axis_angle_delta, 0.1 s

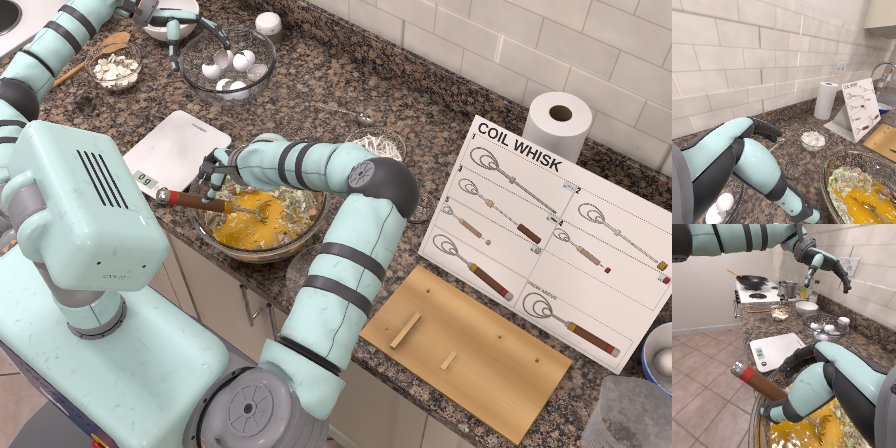R 340 213 192, -49 36 -80, 68 73 -8, 45, tips 13 11 104, 17 68 105, 4 68 105. L 528 383 270, -23 -70 -68, -95 31 0, 81, tips 13 15 101, 17 -93 102, 4 -94 103. Base. Camera -139 -480 1197, 45 37 -81, 61 -79 -2

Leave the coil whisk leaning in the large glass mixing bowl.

right position: 1.1 -4.7 2.1; rotation: 0.51 0.18 -0.84 7.1; gripper: 4.5; thumb: 0.0 0.1 0.0; index: 0.0 0.0 0.0; middle: 0.0 -0.1 0.0
left position: 0.0 -0.1 0.0; thumb: 0.1 -0.1 0.0; middle: 0.0 0.0 0.0
base: 0.0 0.0 0.0
